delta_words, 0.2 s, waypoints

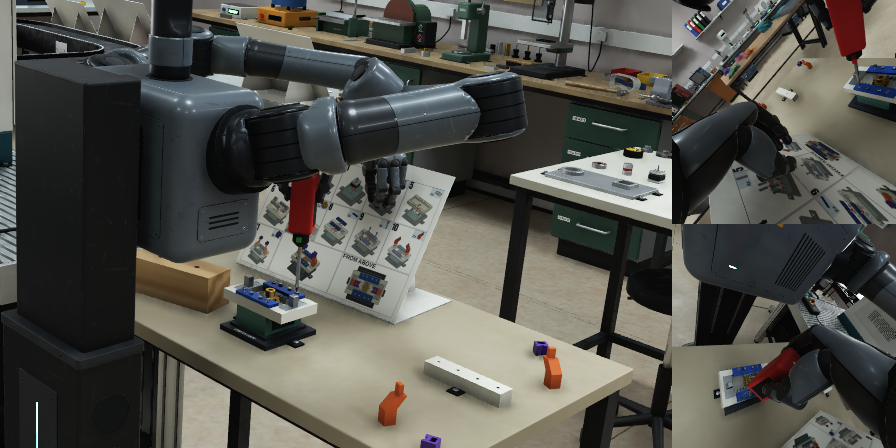R -18 472 1708, -1 100 -1, -100 -1 -3, 34, tips 27 19 124, 26 72 125, 6 68 124, -14 43 56. L 122 526 1898, 0 100 0, -44 0 90, 19, tips 17 -29 123, 25 -64 125, 6 -64 125, -13 -41 67. Base. Camera 734, 2 29 96, 100 -8 0

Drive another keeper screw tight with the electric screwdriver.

R up 4 near 1 ccw 1 close 15t499541484i498478494m500484493r500500500 L left 1 open 1t500500500i500499500m500500500r500500500 B500500500
